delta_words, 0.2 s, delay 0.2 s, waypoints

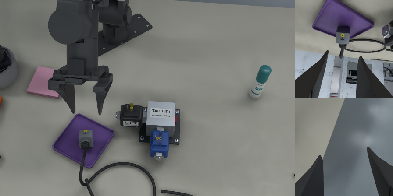R -390 618 86, 38 92 -6, 47 -25 -85, 75. L -104 654 416, -2 74 -67, 100 -3 -7, 50. Camera 739, 2 83 56, 100 -3 0

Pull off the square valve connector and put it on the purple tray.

done
